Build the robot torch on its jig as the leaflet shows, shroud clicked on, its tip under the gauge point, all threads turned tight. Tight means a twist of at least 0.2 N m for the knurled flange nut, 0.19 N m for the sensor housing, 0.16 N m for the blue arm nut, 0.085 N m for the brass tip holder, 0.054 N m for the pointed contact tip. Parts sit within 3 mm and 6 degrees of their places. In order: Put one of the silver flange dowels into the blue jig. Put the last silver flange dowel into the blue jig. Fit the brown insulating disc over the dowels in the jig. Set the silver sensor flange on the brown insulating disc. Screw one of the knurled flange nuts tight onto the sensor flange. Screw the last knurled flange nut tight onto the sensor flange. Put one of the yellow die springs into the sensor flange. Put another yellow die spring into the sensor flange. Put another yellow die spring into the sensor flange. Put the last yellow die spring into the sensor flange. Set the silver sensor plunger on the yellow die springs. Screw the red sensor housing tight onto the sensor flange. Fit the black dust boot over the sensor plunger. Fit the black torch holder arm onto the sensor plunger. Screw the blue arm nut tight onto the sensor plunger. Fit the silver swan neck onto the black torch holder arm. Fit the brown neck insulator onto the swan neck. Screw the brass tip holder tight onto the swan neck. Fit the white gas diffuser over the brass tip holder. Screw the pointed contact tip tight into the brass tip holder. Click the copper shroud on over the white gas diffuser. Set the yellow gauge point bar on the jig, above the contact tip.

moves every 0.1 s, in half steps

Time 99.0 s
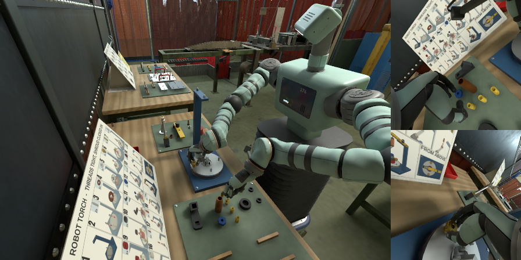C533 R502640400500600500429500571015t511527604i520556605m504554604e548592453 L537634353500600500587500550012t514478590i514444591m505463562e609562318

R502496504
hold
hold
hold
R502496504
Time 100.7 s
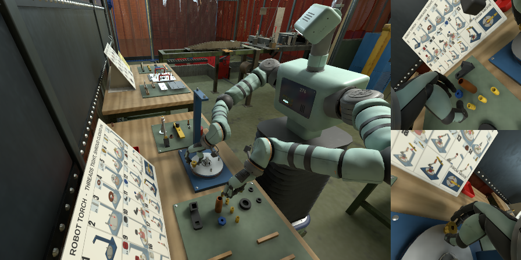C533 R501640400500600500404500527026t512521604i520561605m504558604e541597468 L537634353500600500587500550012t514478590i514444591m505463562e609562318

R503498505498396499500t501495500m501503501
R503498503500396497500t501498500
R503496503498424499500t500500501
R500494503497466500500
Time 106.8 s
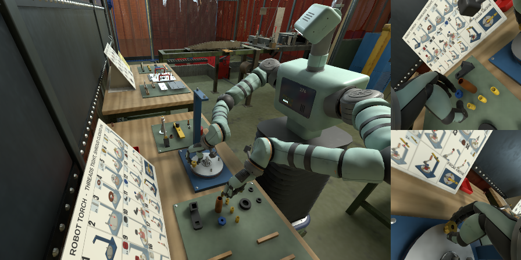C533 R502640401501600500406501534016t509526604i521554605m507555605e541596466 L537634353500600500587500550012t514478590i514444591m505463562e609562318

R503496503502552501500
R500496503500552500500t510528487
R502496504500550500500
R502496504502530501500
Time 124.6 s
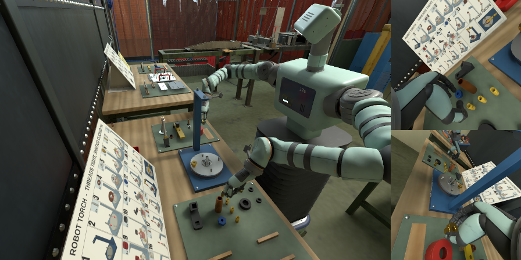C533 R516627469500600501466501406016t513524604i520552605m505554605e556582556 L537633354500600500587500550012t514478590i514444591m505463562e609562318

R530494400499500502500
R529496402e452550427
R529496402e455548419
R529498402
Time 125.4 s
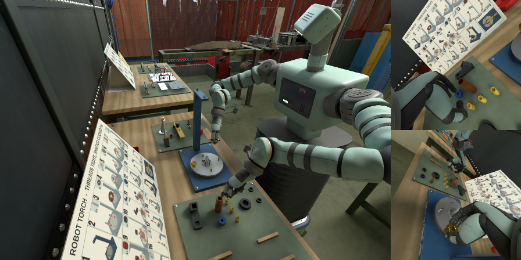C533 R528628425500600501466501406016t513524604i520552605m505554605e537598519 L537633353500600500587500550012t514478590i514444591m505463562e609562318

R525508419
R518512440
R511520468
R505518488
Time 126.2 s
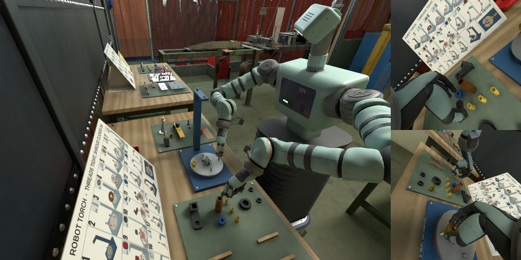C533 R532633411500600500466500406017t513523604i520552605m505554605e537603505 L537633353500600500587500550012t514478590i514444591m505463562e609562318

hold
hold
hold
hold
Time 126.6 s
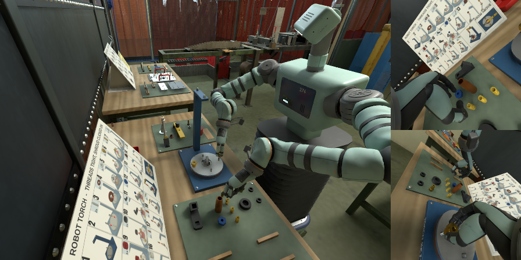C533 R532633411500600500466500406017t512523604i520551605m505554605e537603505 L537633353500600500587500550012t514478590i514444591m505463562e609562318

R502496504
hold
R500496503
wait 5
R502498501
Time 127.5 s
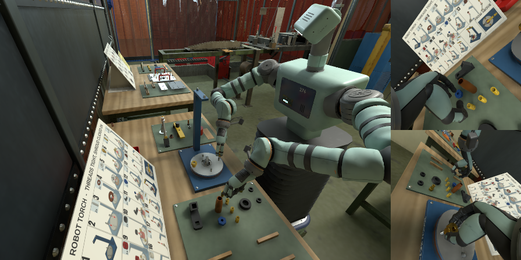C533 R531633411500600500466500406017t512523604i520551605m505554605e537602506 L537633353500600500587500550012t514478590i514444591m505463562e609562318

R500500500
R500502497503500500500
R500502497t502513496i499495498m500493497
R500502500
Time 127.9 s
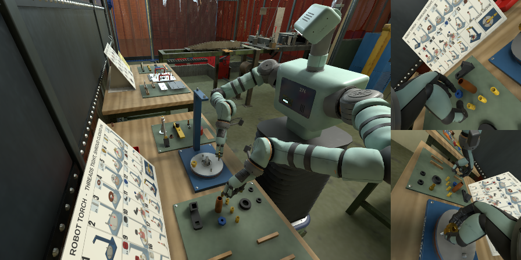C533 R531634410500600501466501406017t512523604i520551605m505554605e537602505 L537633353500600500587500550012t514478590i514444591m505463562e609562318

R500504500
R502506501
R502506501
R502506501
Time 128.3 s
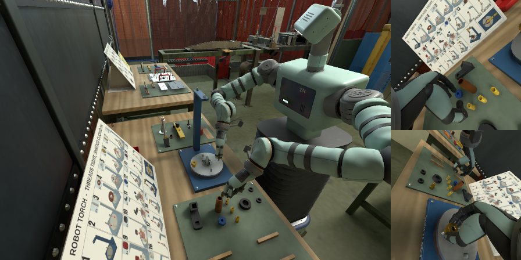C533 R531636410500600501466501406017t513523604i520552605m505554605e537603505 L537633353500600500587500550012t514478590i514444591m505463562e609562318

R503508503
R503508503t501514496i499494498
R502506501t501516496i498493498m500492497
R502504501t501518494i498492497m500491496
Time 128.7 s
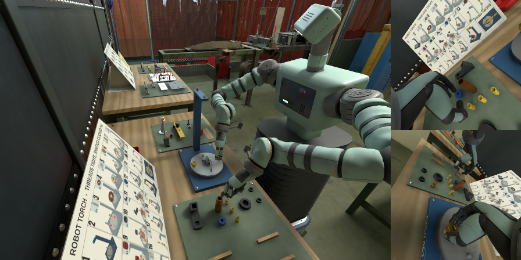C533 R531639410500600502466501406017t513523604i520552605m505554605e538605505 L537633353500600500587500550012t514478590i514444591m505463562e609562318

hold
R502498501501500498500
hold
hold
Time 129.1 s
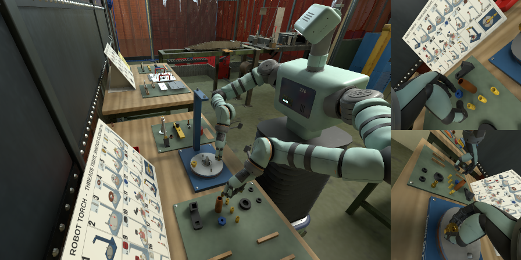C533 R531639410501600502466502406017t513523604i519551604m506554604e538605505 L537634353500600500587500550012t514478590i514444591m505463562e609562318

hold
R512494489488500505500t501509498i500496499m500496499e516522500
R519490474475500508500t500499500i500499500m500499500
R513488469471500510500i500503501m500502501
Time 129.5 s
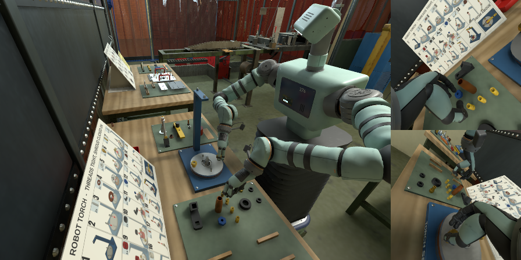C533 R533638407497599490466490406017t513520605i519549604m506551604e541609505 L537633354500600500587500550012t514478590i514444591m505463562e609562318

R496490471473500511500t500501500i500505501m500504501
R484494479484500507500t499500499i500505500m500505500
R477498487493500502500t499498500i500504500m500504500
R476498498t498493499i500509500m500507500
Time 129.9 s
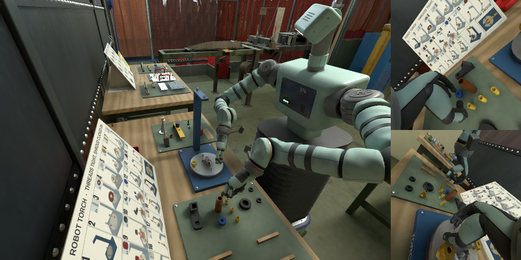C533 R529637401493598480467479408023t516520604i519555604m506557604e543612505 L537634353500600500587500550012t514478590i514444591m505463562e609562318

R476498511t497492500i501509501m500507501
R479498522t495491500
R489498530t494488501
R502500533t494486501
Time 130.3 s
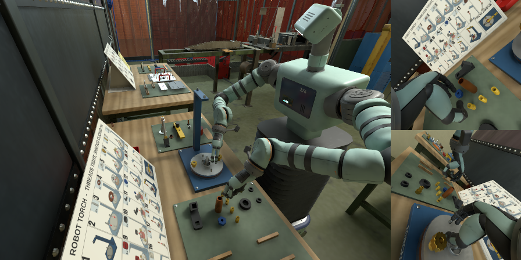C533 R525637405493598480467478408027t512523603i520563605m506563605e542610508 L537634353500600500587500550012t514478590i514444591m505463562e609562318

R516502531t496483502i500501500
R526502522t500482502
R529498508t503487501
R528496494t504498500
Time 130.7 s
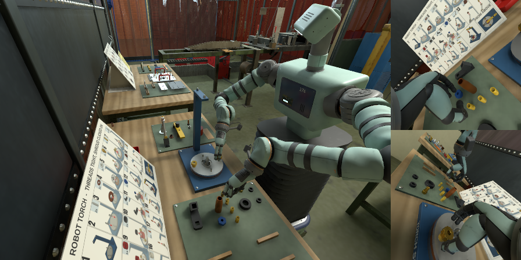C533 R530637408493598480467478408045t510506605i520564605m506563605e544611511 L537633354500600500587500550012t514478590i514444591m505463562e609562318

R521498484t503506500
R511500478t502509500
R502498476
R490496481t501507500
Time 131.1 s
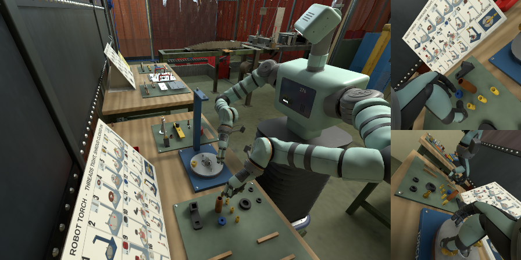C533 R532637404493598480467479408041t513510605i520564605m506563605e544613507 L537633353500600500587500550012t514478590i514444591m505463562e609562318

R480496486t499508500
R474496497t498508499
R472498508t495507499
R475498521t492504499
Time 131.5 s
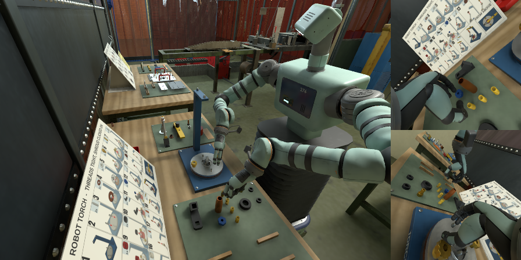C533 R527637402493598480467479408029t518522604i520564605m506563605e543611505 L537634353500600500587500550012t514478590i514444591m505463562e609562318

R486498530t491499500
R500500531t491494501
R513500529t494489501
R523500522t497486502
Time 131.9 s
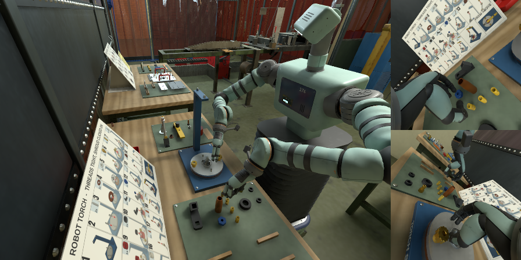C533 R527637407493598480467479408024t507527602i520564605m506563605e543611510 L536634353500600500587500550012t514478590i514444591m505463562e609562318

R531498510t502484502
R529500496t505485502
R525500485t509491501
R515498476t510497501
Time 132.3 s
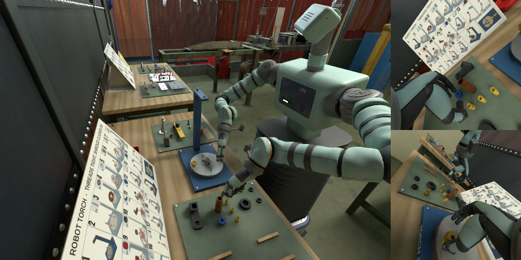C533 R532638406493598480467479408043t509508604i520564605m506563605e544613510 L537633354500600500587500550012t514478590i514444591m505463562e609562318

R502498473t508501501
R489498478t505504501
R479496488t502506500
R474496500t499507500
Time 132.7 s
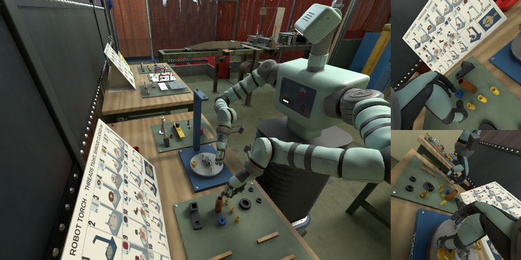C533 R530637402493598480467479408041t521510605i520564605m506563605e543612505 L537633353500600500587500550012t514478590i514444591m505463562e609562318

R474498510t496507500
R478498521t494505500
R483500530t491502500
R495502535t489496500
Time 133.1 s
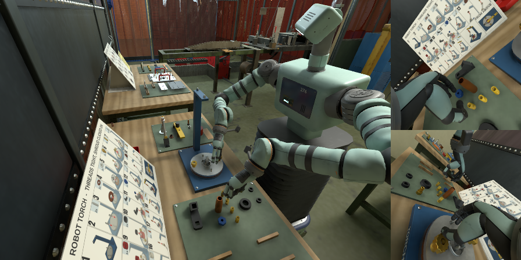C533 R526637404493598480466479408025t525525603i520564605m506563605e543611507 L537634353500600500587500550012t514478590i514444591m505463562e609562318

R509502533t487489501
R521502525t485483502
R527498517t483475504
R526504503t486472503
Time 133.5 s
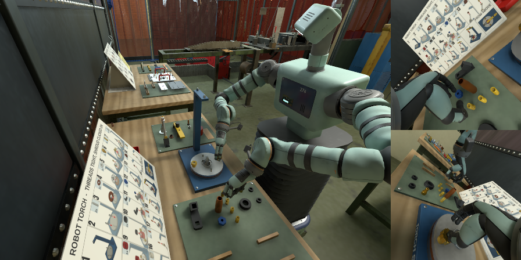C533 R530636408493598479467478408025t509526602i520564605m506563605e544611511 L537633354500600500587500550012t514478590i514444591m505463562e609562318

R520508488t492475502
R511508480t497474501
R502508478t501476501
R491512482t507479502
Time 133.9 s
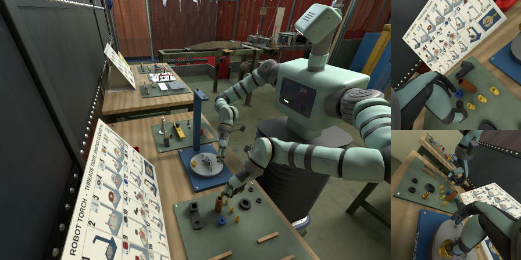C533 R532636403492598480467479408038t498513602i520564605m506563605e543612506 L537633353500600500587500550012t514478590i514444591m505463562e609562318

R480512489t509485502
R472514500t513490502
R471518510t514495501
R475522521t512499501
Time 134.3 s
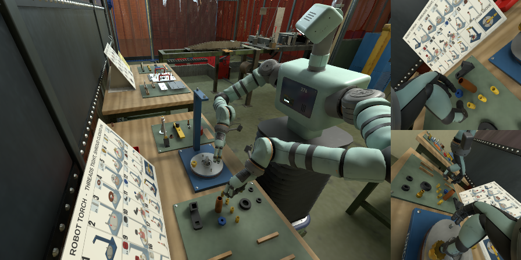C533 R527635403493598482467480408047t513504604i520564605m506563605e541609504 L537633353500600500587500550012t514478590i514444591m505463562e609562318

R484522529t508501501
R499522530t503501501
R510522529t499499501
R520520519t497494501
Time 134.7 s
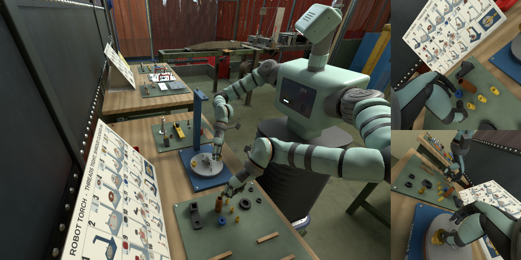C533 R527635407493598481467480408031t519519604i520564605m506563605e542609510 L537634353500600500587500550012t514478590i514444591m505463562e609562318

R525518510t496489501
R527516499t497484502
R524514486t500481502
R518514478t504479502
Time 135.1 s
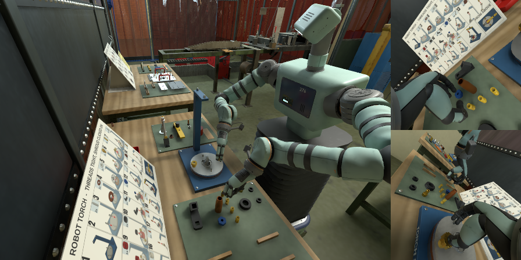C533 R531636406492598480467479408030t504521603i520564605m506563605e544611509 L537633354500600500587500550012t514478590i514444591m505463562e609562318

R509514476t509479502
R496516479t514482502
R484516485t517486502
R477518497t520492501
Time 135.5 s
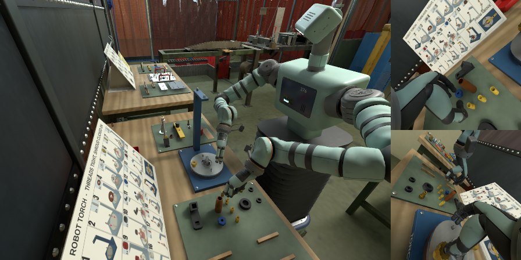C533 R530635402492598481467480408044t504506604i520564605m506563605e542610504 L537633354500600500587500550012t514478590i514444591m505463562e609562318

R475520508t520497501
R479524519t517501500
R487524525496500499500t512503500
R501524527t507502500
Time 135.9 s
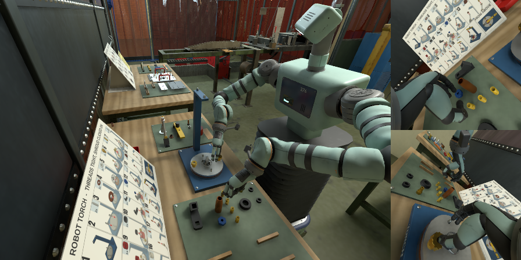C533 R526635405493598482467481407040t521511604i520564605m506563605e541608507 L537633353500600500587500550012t514478590i514444591m505463562e609562318

R513522526t505499501
R523520516t503495502
R531518507t501490502
R531516497t500486503
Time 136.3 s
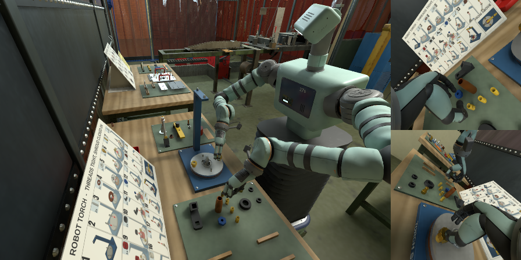C533 R529636408493598481467479408025t514526602i520564605m506563605e543610511 L536633354500600500587500550012t514478590i514444591m505463562e609562318

R529514487t503482503
R523514488t506480503
Rt511479502
Rt514479502
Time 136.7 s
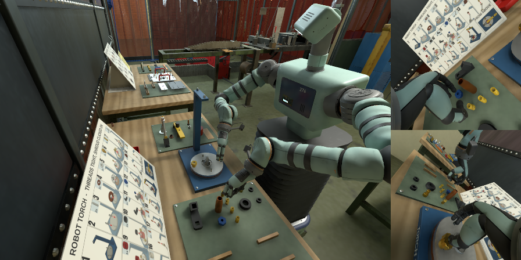C533 R532636406492598481468479408028t505523603i520564605m506563605e543611509 L537633353500600500587500550012t514478590i514444591m505463562e609562318

Rt517478502
R510516500t519478501
R508516491t521477501
R505516481t522476501
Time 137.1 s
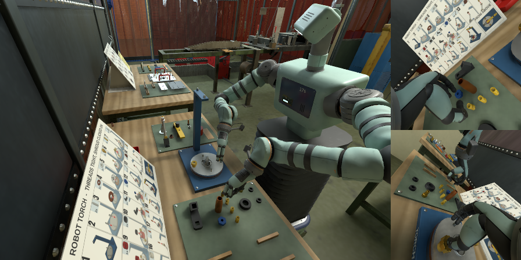C533 R531636405492598481468479408034t504516603i520564605m506563605e543611507 L537633354500600500587500550012t514478590i514444591m505463562e609562318

R498518480t525479500
R491518485t527483499
R485518496t527488499
R484518507t525493499
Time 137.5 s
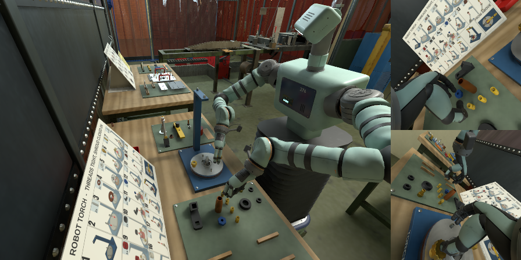C533 R527635402493598482468481407046t515505604i520564605m506563605e541609504 L537633353500600500587500550012t514478590i514444591m505463562e609562318

R488518518t521497499
R495520525t516499499
R507520526t510498499
R517518527t506495500
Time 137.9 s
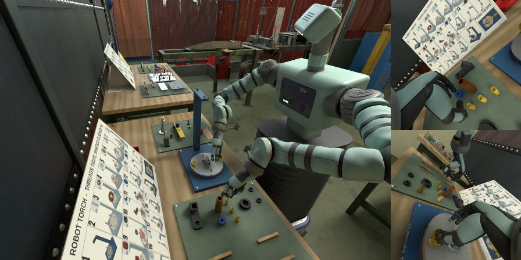C533 R526636406493598482468480407034t525517604i520564605m506563605e541609508 L537633353500600500587500550012t514478590i514444591m505463562e609562318

R526516519t503490501
R532514511t503485501
R534512499t504480501
R531512487t506476502
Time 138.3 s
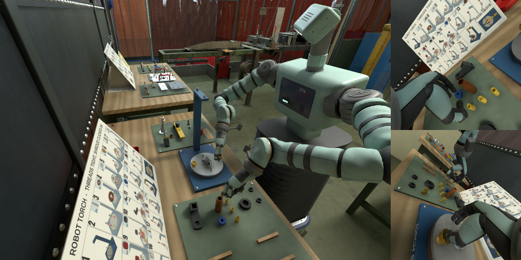C533 R529636407493598481467479408024t514526602i520564605m506563605e543611510 L536634353500600500587500550012t514478590i514444591m505463562e609562318

R525512479t510474502
R516512474t514474501
R502514478t517477501
R491516485t520481500
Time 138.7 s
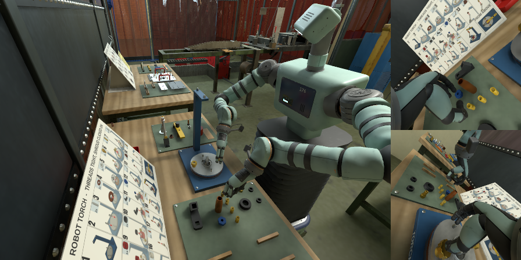C533 R530636403492598481468480407039t505511604i520564605m506563605e543611505 L537633354500600500587500550012t514478590i514444591m505463562e609562318

R484516495t521487500
R479518506t520492500
R485518519t517496500
R493518525t512498500
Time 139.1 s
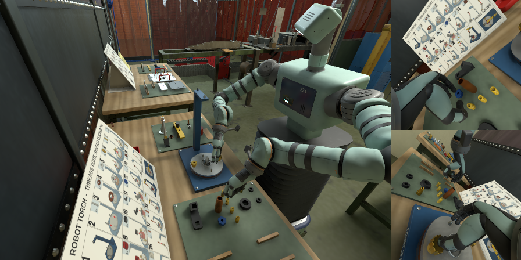C533 R526636403493598482468480407043t520508604i520564605m506563605e541609506 L537633353500600500587500550012t514478590i514444591m505463562e609562318

R506518528t509497500
R513518529497500500500t505495500
R513518526504494498500t503490500
R512518523513486497500t502485501
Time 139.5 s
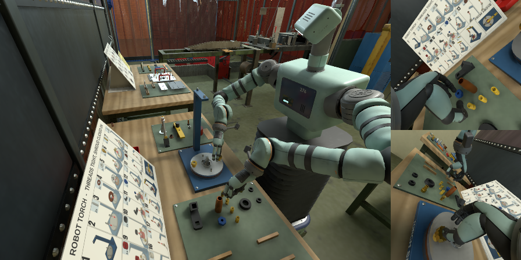C533 R527637408494598483469482407026t523525603i520564605m506563605e541608510 L537634353500600500587500550012t514478590i514444591m505463562e609562318

R514516517517482496500t500480502
R517516511518482494500t499474502
R521516512518480494500t498469503
R521516515517482496500t496466502
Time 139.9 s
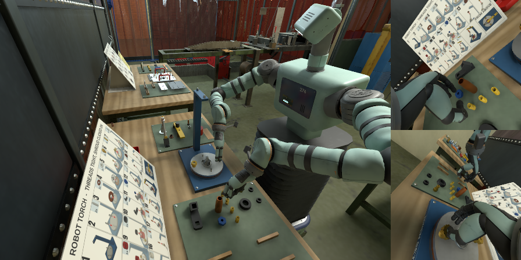C533 R530638409499600497483497401018t515532600i520564605m506563605e537602507 L537634353500600500587500550012t514478590i514444591m505463562e609562318

R517514514510488498500t498462502
Rt500458502
Rt502457502
Rt502456501
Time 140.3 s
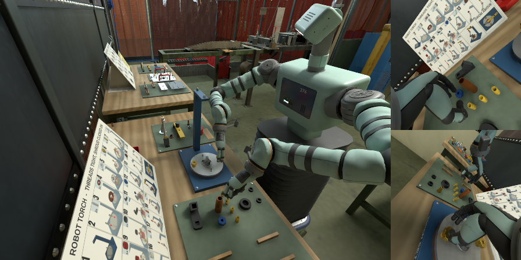C533 R531638408500600499487499401020t510531601i520564605m506563605e536601506 L537634353500600500587500550012t514478590i514444591m505463562e609562318

Rt504455500
Rt505455500
Rt506457500
Rt507458500
Rt509460500
Rt509461500
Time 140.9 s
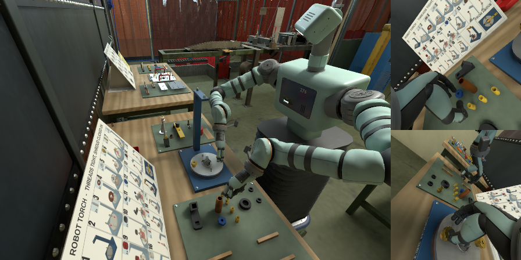C533 R531637408500600499487499401020t511530601i520564605m506563605e536601506 L537634353500600500587500550012t514478590i514444591m505463562e609562318

Rt510463501
Rt509464501
Rt510465502
Rt511466502
Rt512467502
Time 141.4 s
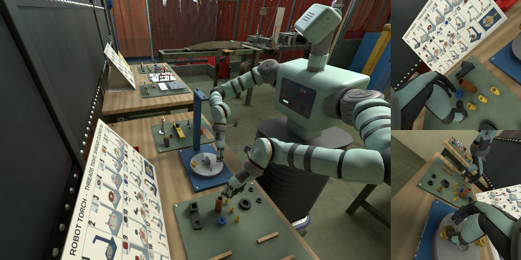C533 R530638409499600499487499401019t512532599i520564605m506563605e536601506 L537634353500600500587500550012t514478590i514444591m505463562e609562318

R510512513500502500500t514468502
R520506504492512501500t513469503
R529500490480522502500t513469503
R524500483476524504500t513472502
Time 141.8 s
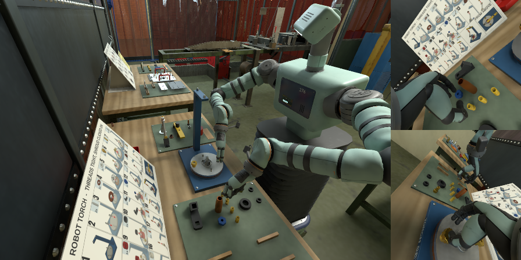C533 R531638408498600495481494402023t510527600i520564605m506563605e538604507 L536634353500600500587500550012t514478590i514444591m505463562e609562318

R514500480475524505500
R504504480482518503500t517481501
R496506483490510500500t517486501
R486508491t517491501
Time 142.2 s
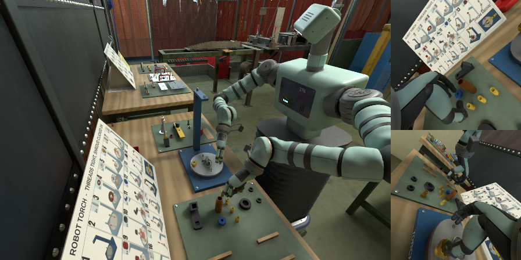C533 R530636403492598481468480407042t506508602i520564605m506563605e541609505 L537633354500600500587500550012t514478590i514444591m505463562e609562318

R482510500t511496501
R483512512t510500500
R488512521t505502500
R497512529t500503500
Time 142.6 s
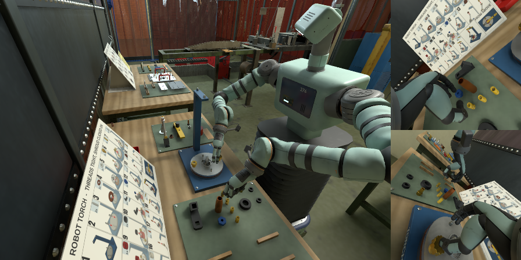C533 R526636404493598481467480408041t519509602i520564605m506563605e541608507 L537633353500600500587500550012t514478590i514444591m505463562e609562318

R506510531t498502501
R515510525t496498501
R523508516t497494502
R527506504
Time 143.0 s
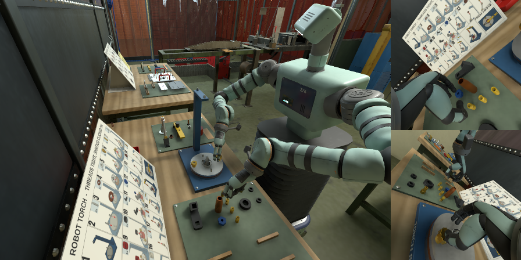C533 R529637408493598480467479408026t516525600i520564605m506563605e542610511 L537634353500600500587500550012t514478590i514444591m505463562e609562318

R528504494t501486503
R523504485t503484504
R515504476t506483504
R505506475t509484504
